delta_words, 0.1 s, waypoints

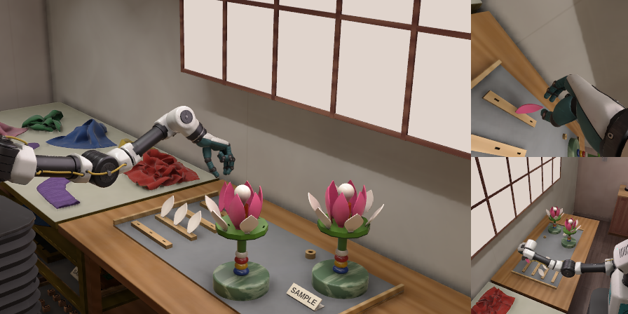R -37 768 2046, 26 92 -30, 80 -3 60, 24, tips 15 27 124, 24 66 125, 6 66 125, -10 40 66, -22 39 60. Base. Camera 915, 0 33 94, 100 -1 0

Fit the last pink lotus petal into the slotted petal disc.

R down 4 away 4 ccw 1 close 1t500500500i500501500m500500500r500500500l500500500 B500500500
